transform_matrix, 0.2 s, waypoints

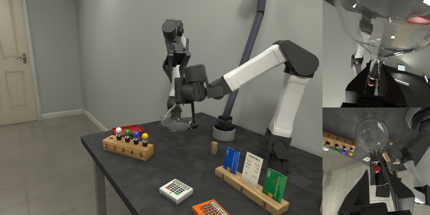R 206 -109 269, 19 61 -77, -96 29 0, 45. L 220 -70 193, -27 -96 -12, 96 -27 -1, 26. Camera 781 658 420, -53 -80 -28, -84 54 2
right matrix: -0.224 -0.957 0.186 0.206 -0.737 0.291 0.609 -0.109 -0.637 -0.001 -0.771 0.269; gripper: 0.045
left matrix: 0.027 0.963 -0.269 0.220 0.114 -0.270 -0.956 -0.070 -0.993 -0.005 -0.117 0.193; gripper: 0.026

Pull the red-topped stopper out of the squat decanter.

right matrix: -0.227 -0.956 0.186 0.212 -0.734 0.294 0.612 -0.094 -0.640 0.002 -0.769 0.256; gripper: 0.039
left matrix: 0.029 0.963 -0.269 0.219 0.112 -0.270 -0.956 -0.070 -0.993 -0.003 -0.115 0.193; gripper: 0.022
